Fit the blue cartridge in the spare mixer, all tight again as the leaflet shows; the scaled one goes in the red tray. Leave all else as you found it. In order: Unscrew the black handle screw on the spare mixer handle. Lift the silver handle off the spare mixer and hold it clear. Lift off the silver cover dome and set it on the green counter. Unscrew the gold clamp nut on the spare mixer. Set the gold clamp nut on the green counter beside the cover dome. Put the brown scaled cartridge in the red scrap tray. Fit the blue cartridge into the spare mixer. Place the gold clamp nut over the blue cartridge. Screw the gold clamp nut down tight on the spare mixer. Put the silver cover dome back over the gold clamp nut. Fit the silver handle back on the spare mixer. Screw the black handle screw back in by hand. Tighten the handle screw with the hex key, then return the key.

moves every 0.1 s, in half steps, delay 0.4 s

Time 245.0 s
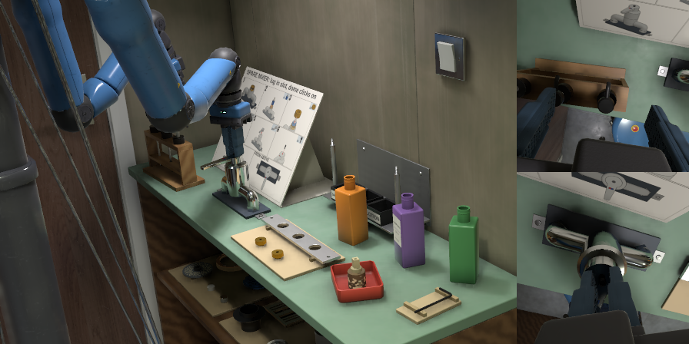C520 R471661729500600500596500471015e445606653 L434637776516597520547510412094e380617710

R500500500498390500500
R500500500500390500500
R500500500500390500500
R500500500500390500500
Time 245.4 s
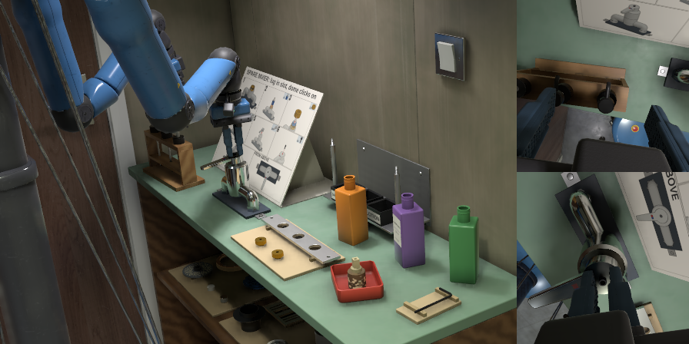C520 R471661729500600500591500542015e445606653 L434637776516597520547510412094e380617710

R500498500500390500500
R500498500500392500500
R500500500500392500500
R500500500500390500500
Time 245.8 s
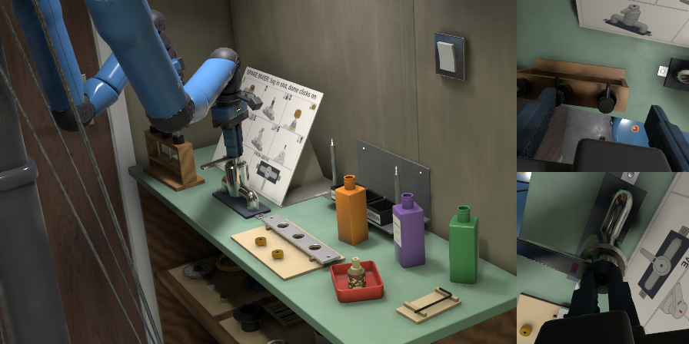C520 R471661729500600500530500596015e445606653 L434637776516597520547510412094e380617710

R500500500500390500500
R500500500500398500500
R500500500500436500500
hold
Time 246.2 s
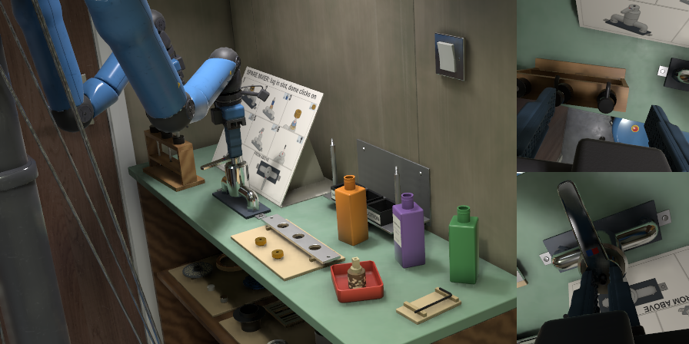C520 R471661729500600500450500586015e445606654 L434637776516597520547510412094e380617710

R498498500500496500500
R498498500500500500485
R500500498
hold
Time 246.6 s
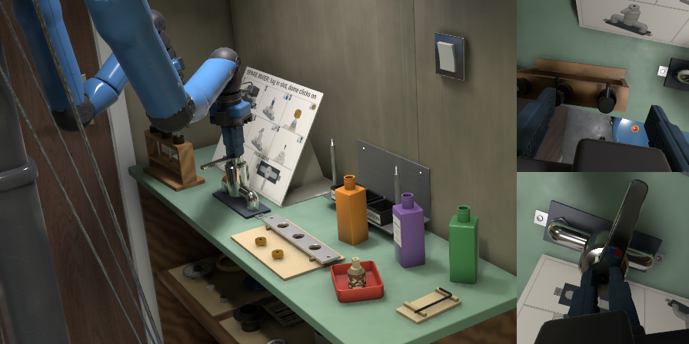C520 R471661729500600500415500552015e445606654 L434637776516597520547510412094e380617710

hold
hold
hold
R500500500500508500500
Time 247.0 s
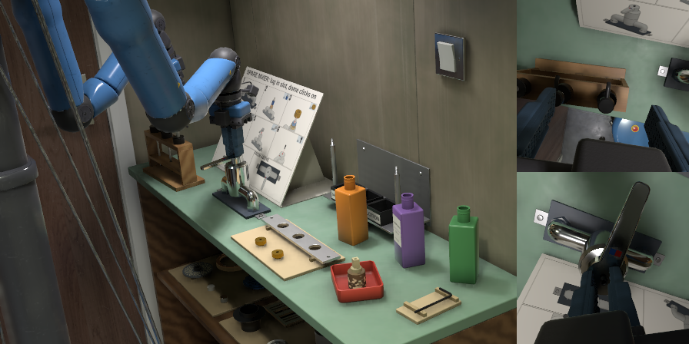C520 R471661729500600500415500552015e445606653 L434637776516597520547510412094e380617710

R500500500500546500500
R500500500500586500500
R500500500500606500500
R500500500500610500500
